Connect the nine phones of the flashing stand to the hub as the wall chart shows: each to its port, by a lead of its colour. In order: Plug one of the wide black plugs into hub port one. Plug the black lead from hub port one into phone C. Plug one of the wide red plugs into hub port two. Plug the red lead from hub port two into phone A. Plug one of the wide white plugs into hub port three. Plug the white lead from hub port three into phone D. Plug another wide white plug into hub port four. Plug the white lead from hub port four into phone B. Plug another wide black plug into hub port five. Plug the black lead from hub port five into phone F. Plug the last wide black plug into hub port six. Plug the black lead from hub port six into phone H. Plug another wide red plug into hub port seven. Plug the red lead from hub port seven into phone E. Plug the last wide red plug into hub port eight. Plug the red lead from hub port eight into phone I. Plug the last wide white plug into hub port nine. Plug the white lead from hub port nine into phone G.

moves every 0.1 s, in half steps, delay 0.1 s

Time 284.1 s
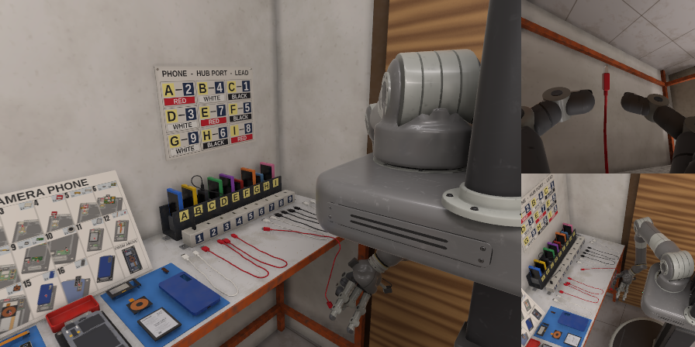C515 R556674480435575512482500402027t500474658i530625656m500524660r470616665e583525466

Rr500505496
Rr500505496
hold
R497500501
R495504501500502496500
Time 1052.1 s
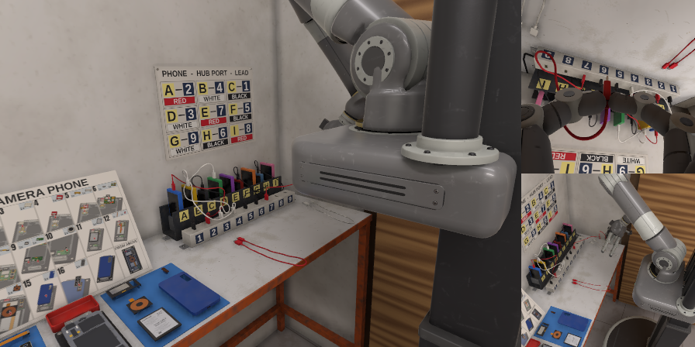C515 R539564503452583528454503411001t500485657i530626655m500510659r470626655e517434452

R423450535500510507500
R422456537501510505500
R421462539501512505500
R417468537500512507500
R415476537502512508500
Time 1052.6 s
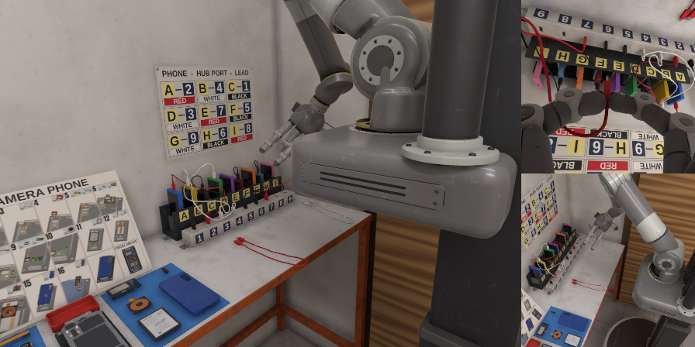C515 R517551514451580533444500417001t500485657i530626655m500510659r470626655e510424439

R413484541502514508500e469502477
R411490542500514507500e465510484
R408500540502512508500
R410512541502512508500
R415524540502514508500
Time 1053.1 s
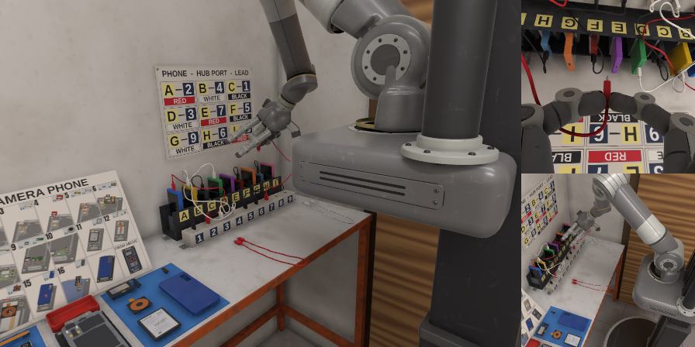C515 R492549525449576540434495425001t500485657i530626655m500510659r470626655e503425433

R422532537502512508500
R433536530501510505500e463542511
R448534525502508504500
R462526517502506504500
R479518511
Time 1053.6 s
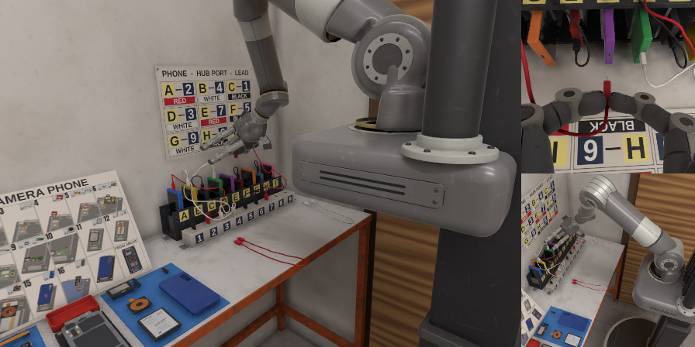C515 R472557534449573545427492432001t500485657i530626655m500510659r470626655e494435436

R492510505
hold
hold
hold
hold
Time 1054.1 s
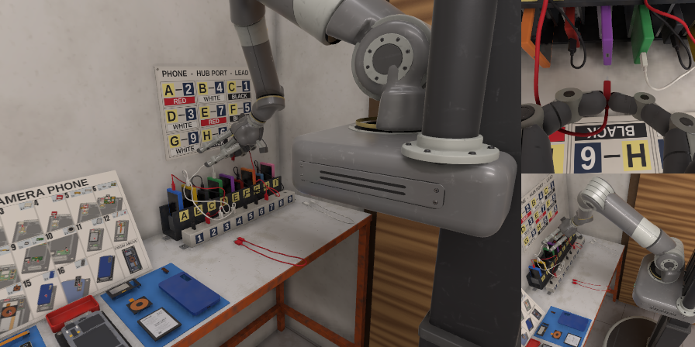C515 R471559535449573546427492432001t500485657i530626655m500510659r470626655e492437437

hold
hold
hold
hold
hold
R495504504
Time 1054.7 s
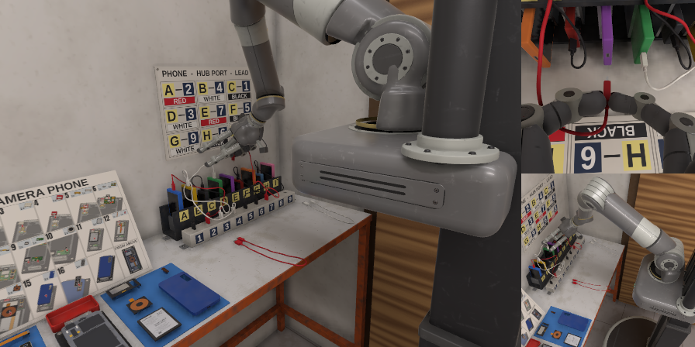C515 R471559535449573546427492432001t500485657i530626655m500510659r470626655e492437437

R490510508
R484518516
R478526522
R477530523
R478530522
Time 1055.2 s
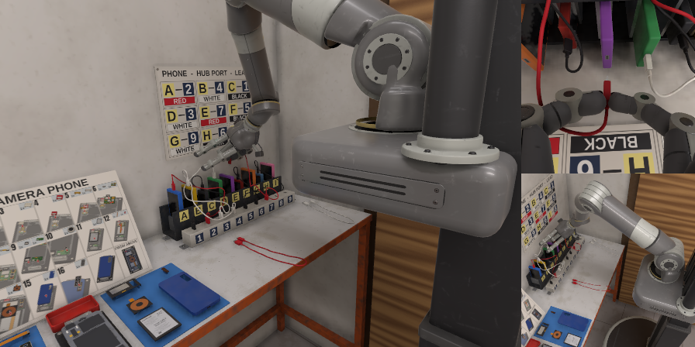C515 R466564539449573546427492432001t500485657i530626655m500510659r470626655e491442439

R482526515
R488522509
R494514506
R495508504
hold
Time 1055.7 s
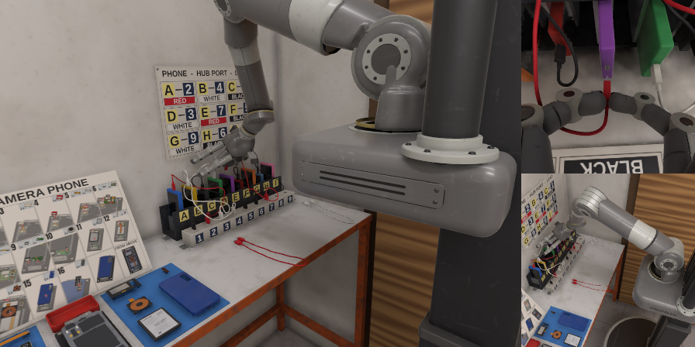C515 R463570543449573546427492432001t500485657i530626655m500510659r470626655e489448443

R500500500
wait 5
R501500498
hold
hold
hold
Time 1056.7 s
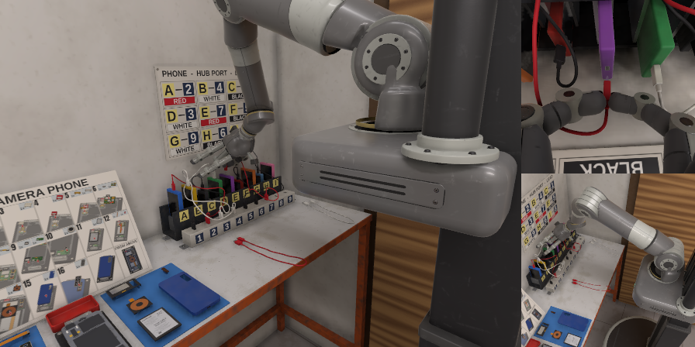C515 R462570543449573546427492432001t500485657i530626655m500510659r470626655e489449443

R500502500
R500506500
R500508500
R500508500502500501500
R500508500
R500508500
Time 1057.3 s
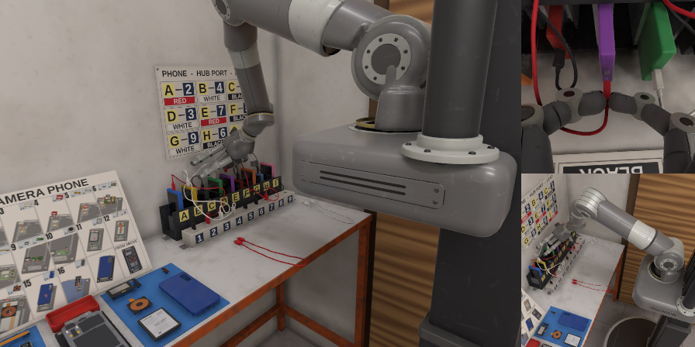C515 R462572543449572546427492432001t500485657i530626655m500510659r470626655e489450443

hold
R500502500
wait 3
R500502500
hold
hold
R501502498
R502502497
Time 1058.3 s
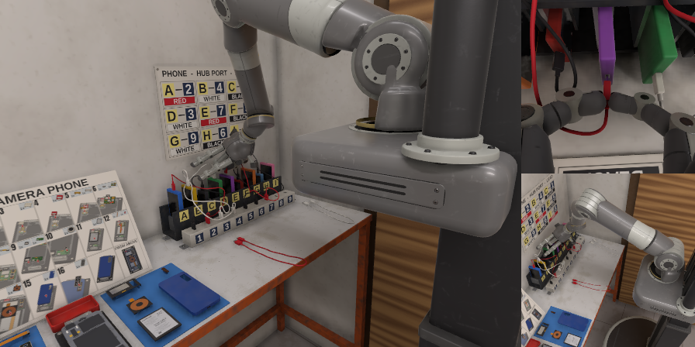C515 R462573543449572547427492432001t500485657i530626655m500510659r470626655e488451444

R502502497
R504502498
hold
R503502499
hold
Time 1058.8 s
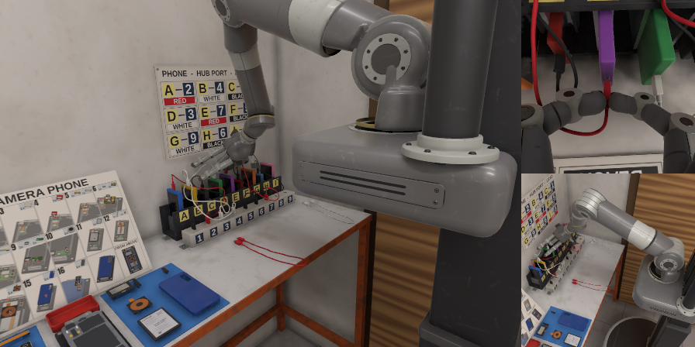C515 R463573542449572547427492432001t500485657i530626655m500510659r470626655e488451444

R501504498
hold
hold
hold
hold
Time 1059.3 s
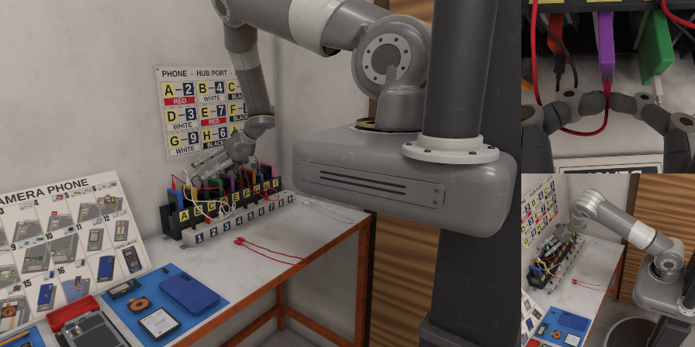C515 R463573542449572547427492432001t500485657i530626655m500510659r470626655e488451444

R503504499
R504504498
hold
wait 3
R503506499
R501510498e495512501
